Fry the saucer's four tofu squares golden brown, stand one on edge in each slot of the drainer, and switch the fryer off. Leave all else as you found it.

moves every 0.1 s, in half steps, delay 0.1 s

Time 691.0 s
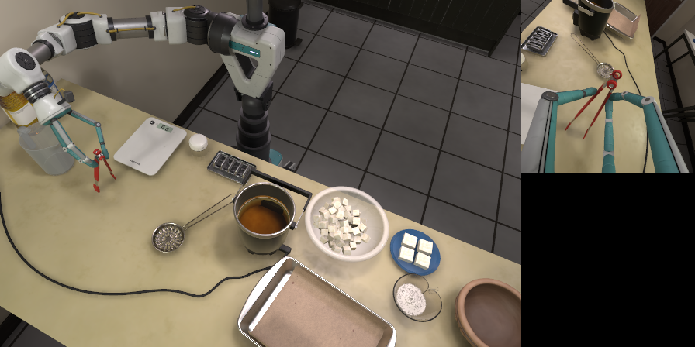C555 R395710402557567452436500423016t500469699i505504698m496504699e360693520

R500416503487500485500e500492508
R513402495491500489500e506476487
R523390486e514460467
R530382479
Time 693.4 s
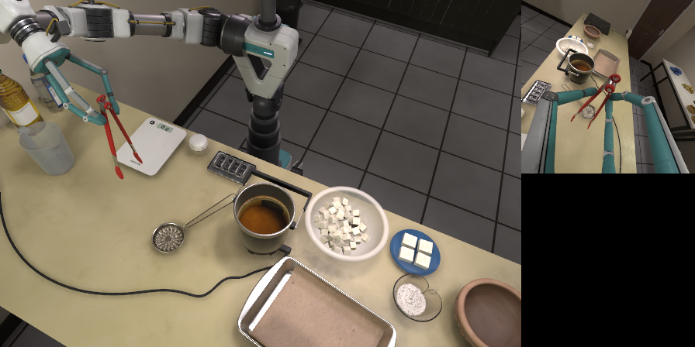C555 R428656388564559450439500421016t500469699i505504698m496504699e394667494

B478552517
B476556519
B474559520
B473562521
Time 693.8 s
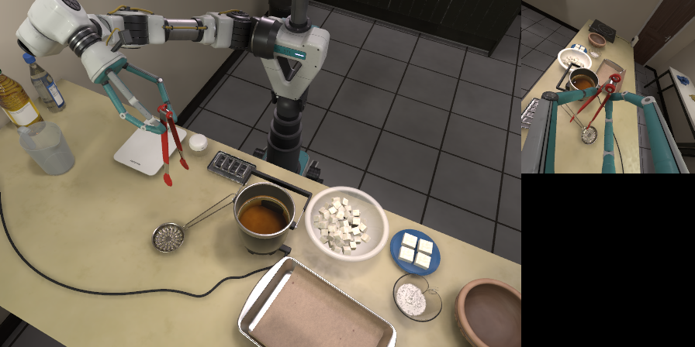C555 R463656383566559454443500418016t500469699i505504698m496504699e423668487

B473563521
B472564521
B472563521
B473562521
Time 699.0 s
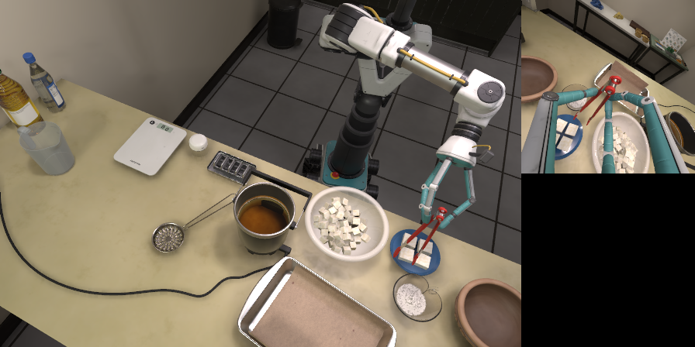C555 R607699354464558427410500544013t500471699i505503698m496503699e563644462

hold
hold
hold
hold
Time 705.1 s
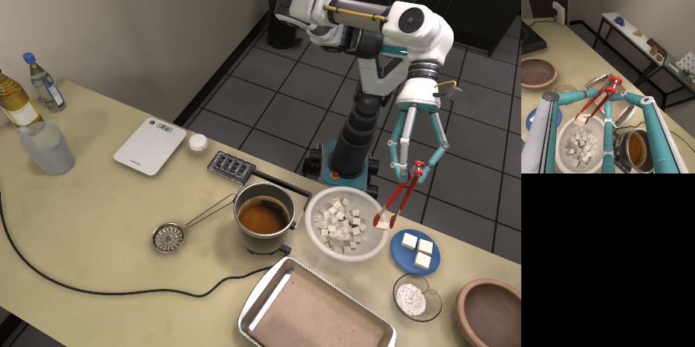C555 R576663362490561422401500512011t500473698i504502698m496503699e524641481

R375460530500478500500e402542557
R375460530500478500500
R375460530500478500500
R374464532500478500500
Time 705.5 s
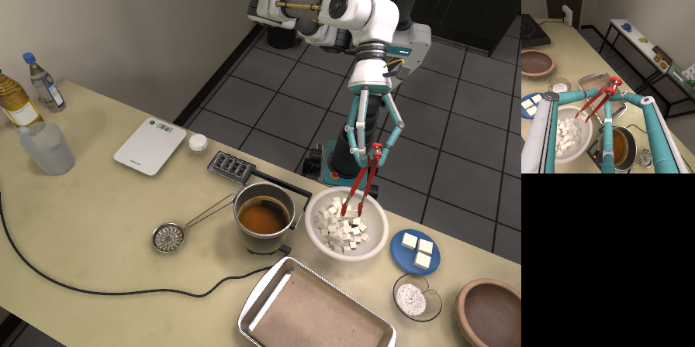C555 R555656367501561421400500499011t500473698i504502698m496503699e508648491

R371472532500476500500
R370478530500476500500
R370484530500478500500
R373490530500478500500e458544532
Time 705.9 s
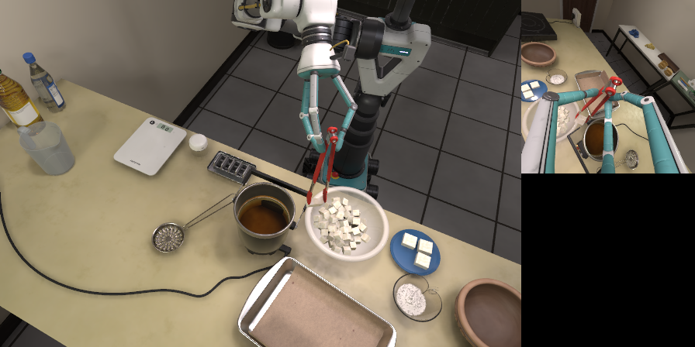C555 R529652372513562422401500483011t500473698i504502698m496503699e498657498

R377496532500478500500e465538527
R388506528499480501500
R405518524499484501500
R427534518499488501500
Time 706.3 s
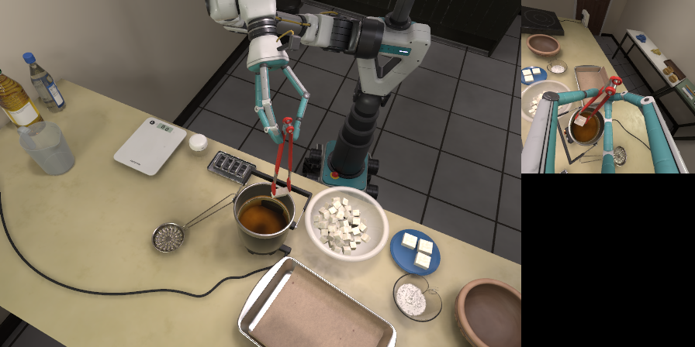C555 R512654377521561424404500473011t500473698i504502698m496503698e492663502

R450540514500492500500
R472544510
R489542506500498500500
R500532503
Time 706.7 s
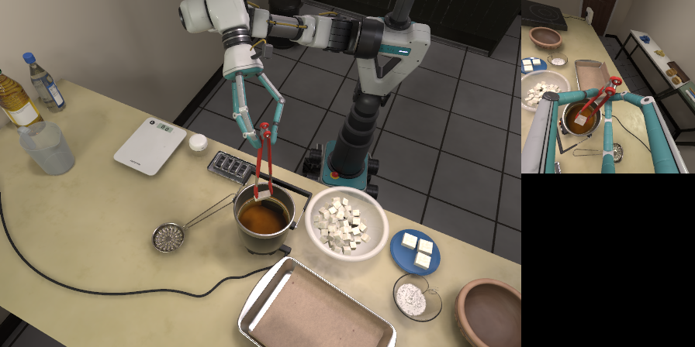C555 R505662378524561425405500469011t500473698i504502698m496503699e488669505

R503522503
hold
hold
R503498503
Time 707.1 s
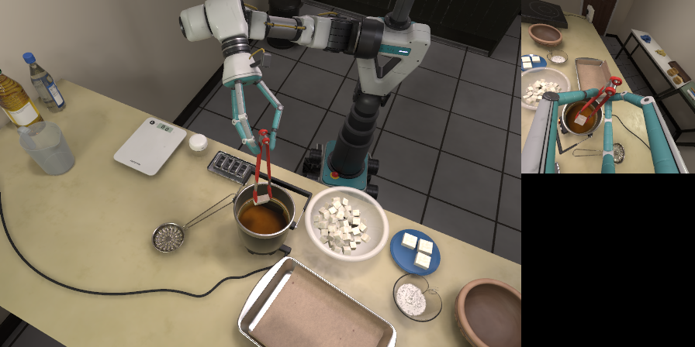C555 R505665378524561425405500469011t500473698i504502698m496503699e487671506

hold
hold
hold
hold
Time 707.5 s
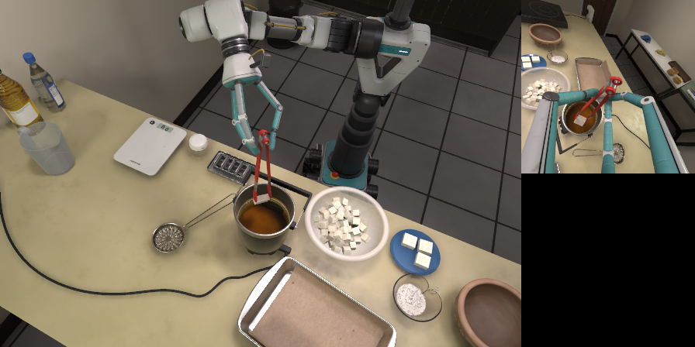C555 R505665378524561425405500469011t500473698i504502698m496503699e487671506

R503496506
R502496510
R499496516
R495496523
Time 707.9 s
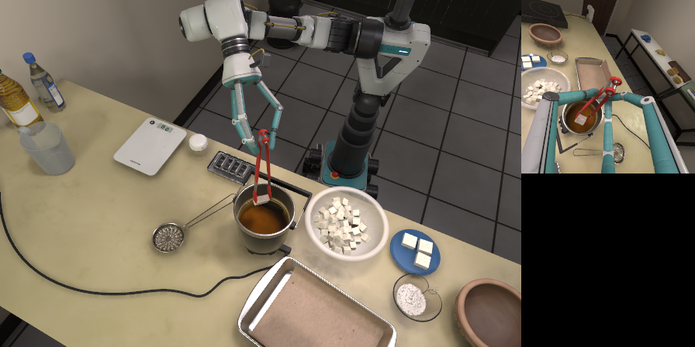C555 R504665379524561425405500469011t500473698i504502698m496503699e487671507

R493496529
R490496534
R489496539
R488498540
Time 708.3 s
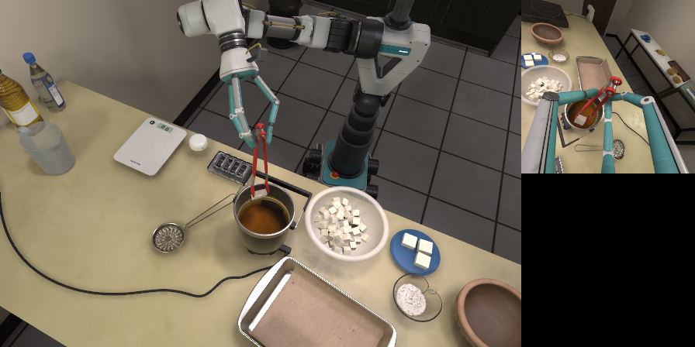C555 R502665384524561425405500469011t500473698i504502698m496503699e485673511

R490498534
R493498529501500501500
R497496521
R499496516
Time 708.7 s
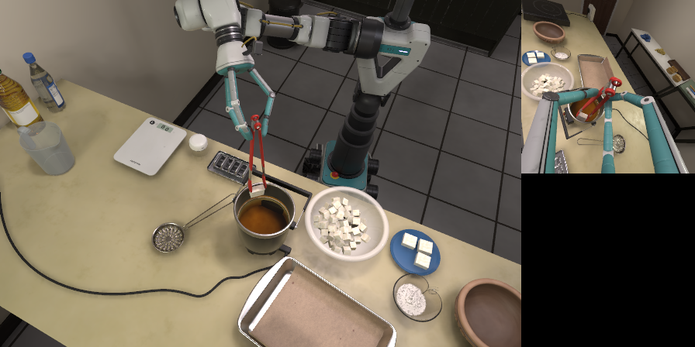C555 R500665389524562425405500469011t500473698i504502698m496503699e484674515

R499496510
hold
R503496503
hold
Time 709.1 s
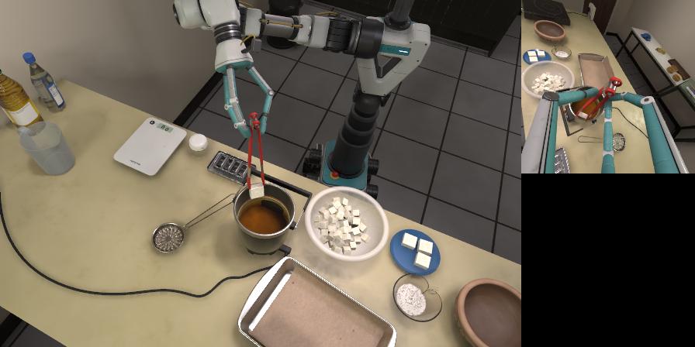C555 R500665390524562425405500469011t500473698i504502698m496503699e483674515

hold
hold
hold
R506496503
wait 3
Rt500518495i479488489m523486488
Rt500520495i477487488m525485487
R504494498t500521494i476486487m526485486
R505496494
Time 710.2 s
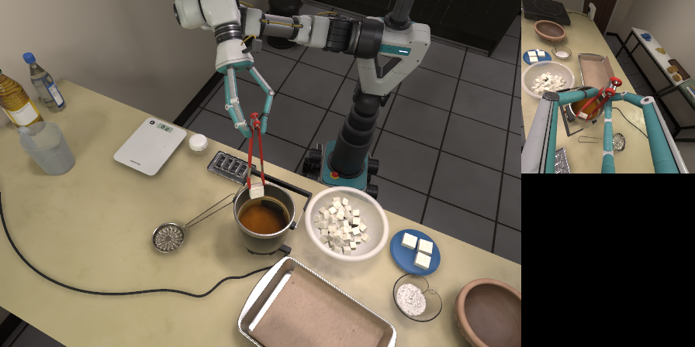C555 R500665390524562425405500469011t500473698i504502698m496503699e483674515

R509496487
R512498478
R514500472
R517502467e510490477
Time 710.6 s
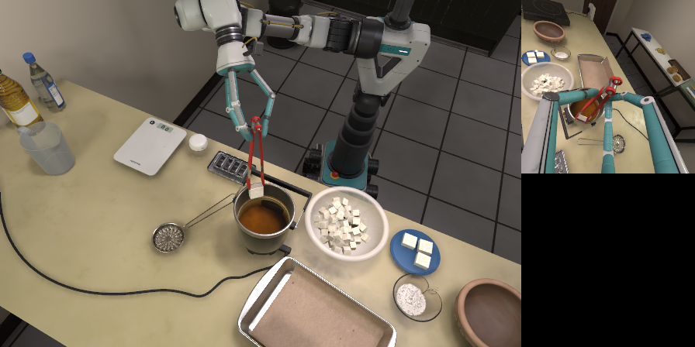C555 R501665386524562425405500469011t500473698i504502698m497503698e485673512

R517502467m526484486
R513500471499500499500
R512500481
R508500488
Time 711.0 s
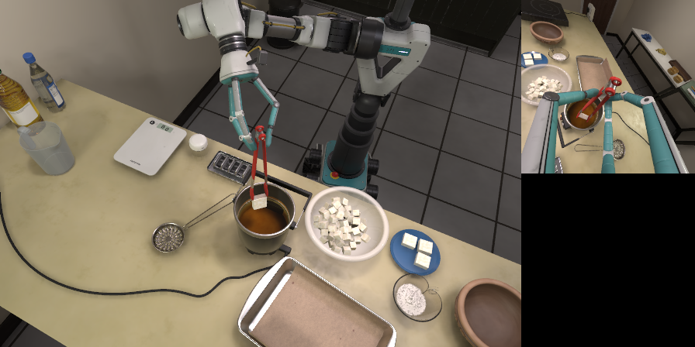C555 R503666381524562425405500469011t500473698i504502698m497502698e486672509

R505498494
hold
hold
hold
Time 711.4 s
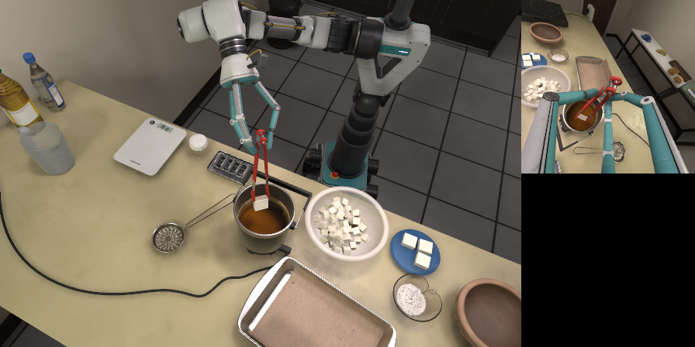C555 R504667379524561425405500469011t500473698i504502698m497502698e486672508

hold
R503502506
R503510508
R502520513
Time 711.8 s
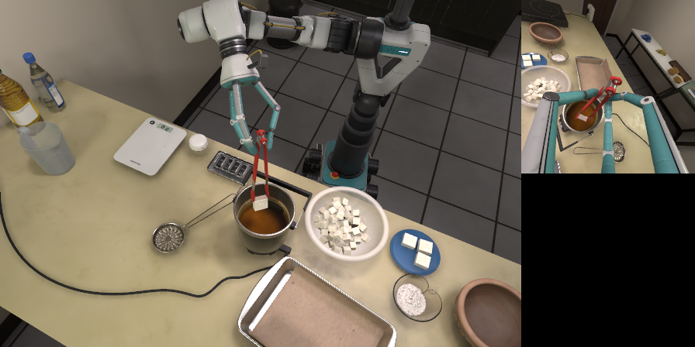C555 R504667380524561425405500469011t500473698i504502698m497502698e486672508

R501532514
R501546514
R502558513
R502566510
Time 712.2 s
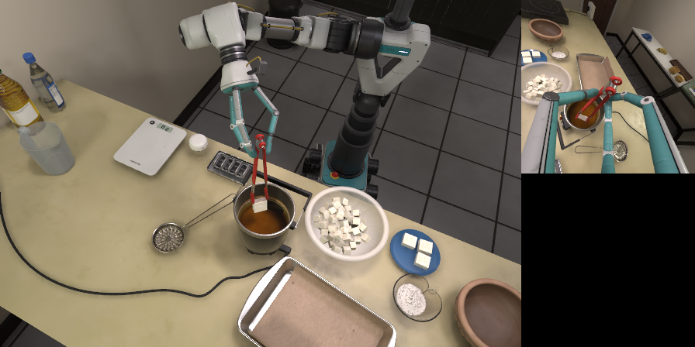C555 R503675382524561425405500469011t500473698i504502698m497502698e483677512

R502568507
R504562504
R503554503
R504542501
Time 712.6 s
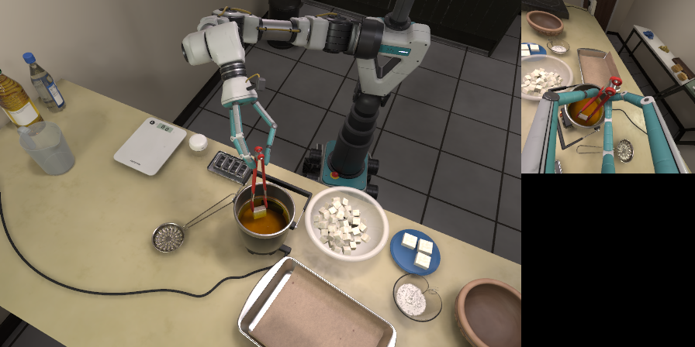C555 R503687382524561425405500469011t500473698i504502698m497502698e481682516

R504530501
R506518500
R506510497
R506508497
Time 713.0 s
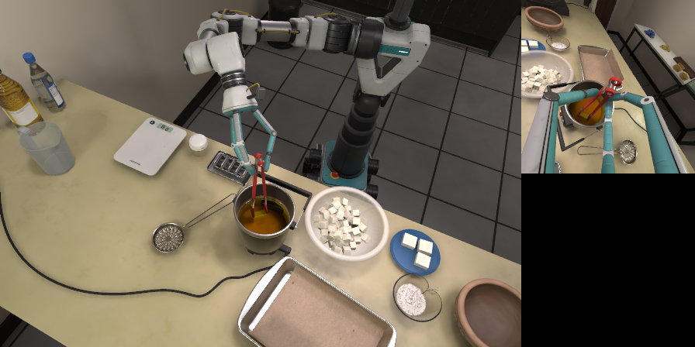C555 R503691382524561425405500469011t500473698i504502698m497502698e481684517

R506506497
R506504497
hold
hold
